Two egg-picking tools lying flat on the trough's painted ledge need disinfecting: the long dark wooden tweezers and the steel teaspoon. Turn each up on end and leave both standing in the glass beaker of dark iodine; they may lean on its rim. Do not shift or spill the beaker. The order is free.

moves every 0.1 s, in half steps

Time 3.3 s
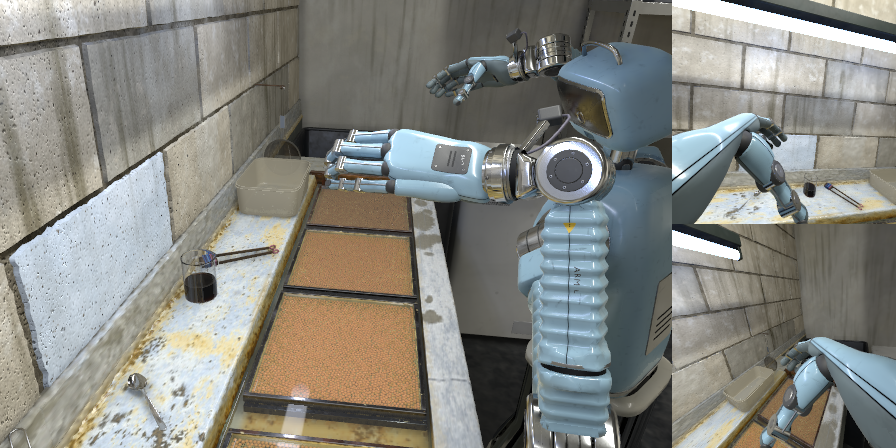C526 R565559547427567484474495596108t516523626i525655627m507655627r489656622l472656603e666562555 L516563408486566574596528493108t516477626i525345627m507345627r489344622l472344603e564615345

hold
Li499500500m500502500
Li497500500m499522502r500512503l500503502
Li494500500m498556491r499548501l502530515
Li493500500m500573472r500579478l507572508
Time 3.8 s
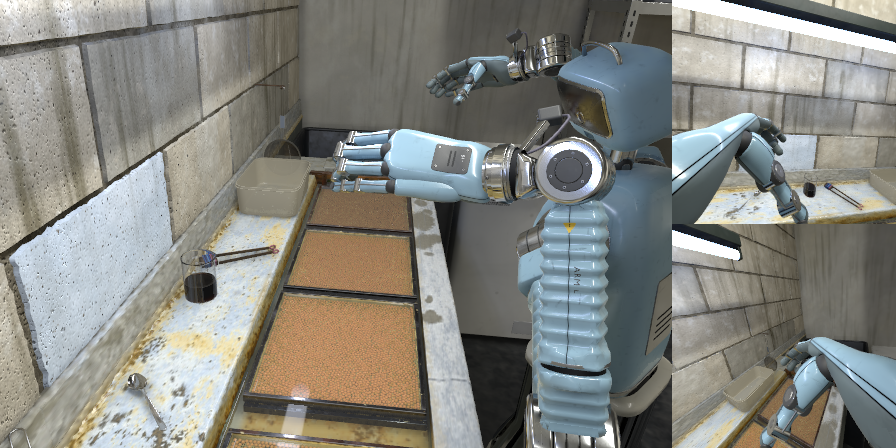C526 R565559547428567484474495596108t516523626i525655627m507655627r489656622l472656603e666562555 L516563408486566574596528493104t516477626i522345627m505369628r488360626l473352608e564615345

Li494500500m502562455r501577450l509588473
Lr502545454l505562449
Lr501514475l502525456
Lt500500499m500503493r501502495l501504480
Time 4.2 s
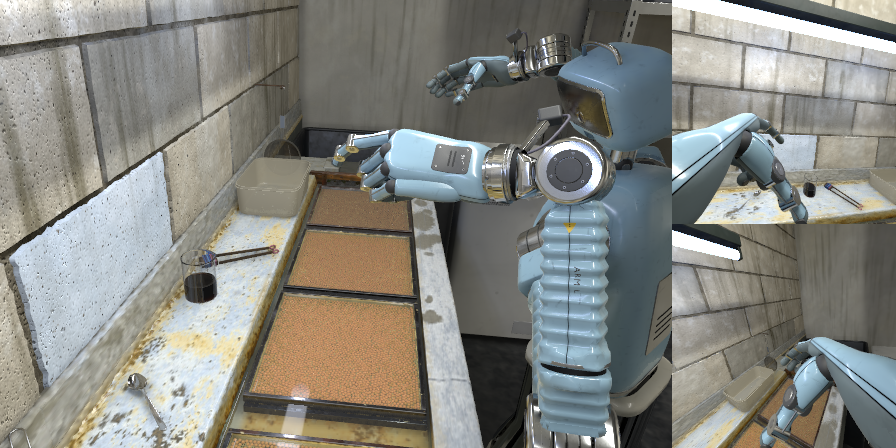C526 R565559547427567484474495596108t516523626i525655627m507655627r489656622l472656603e666562555 L516563408486566574596528493073t516477627i516345627m507431584r490436578l479439570e564615345

Lt500501499r501501497l502500496
L498502500t500496501i500506500r501501494l501500494
L486510499494502500500t500490500i500512500
L470522499486502499500i500512500
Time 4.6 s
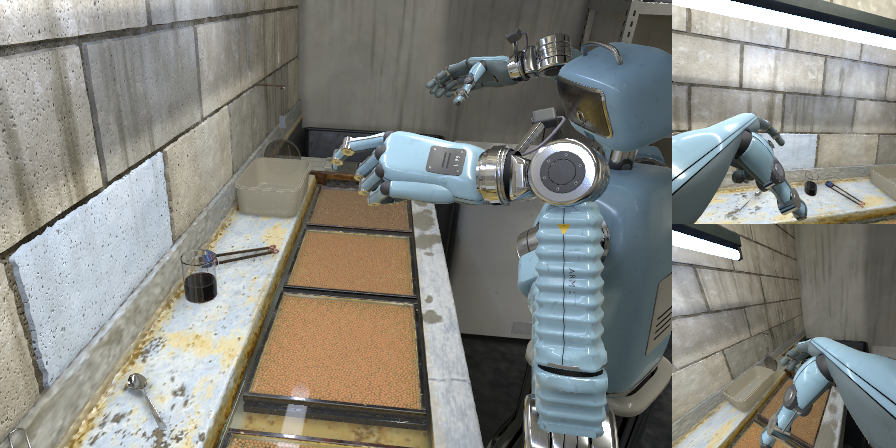C526 R565559547427567484474495596108t516523626i525655627m507655627r489656622l472656603e666562555 L514565408487568572596528491060t516469627i516353627m507431581r491437572l479439563e564615345

L456532498480502499500i500512500
L446540499476504499500t500490500i500512500
L434550499470504501500i500512500
L424558498466504500500i500511500
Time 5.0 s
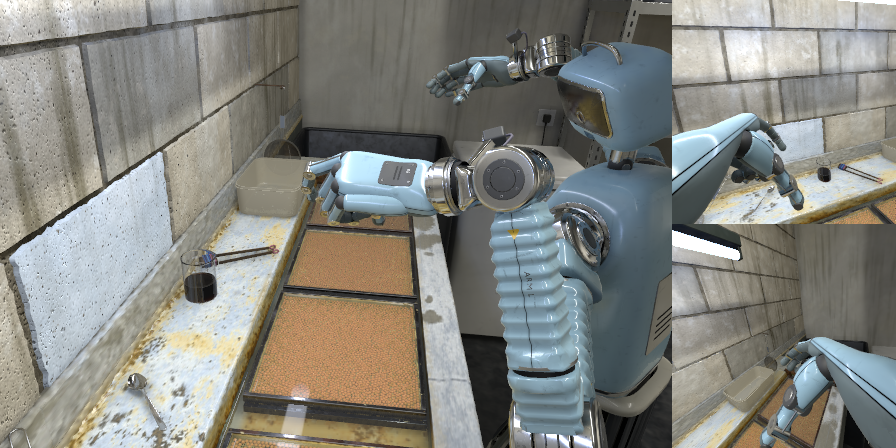C526 R565559547427567484474495596108t516523626i525655627m507655627r489656622l472656603e666562555 L501575407490581557595524483044t516460628i516368627m507431581r491437572l479439563e562615346

L420560498464504500500t500494499i500505500
L420560498464504500500t500492500i500503500
L420562500464504500500t499495500
L420562500462504500500t500495500
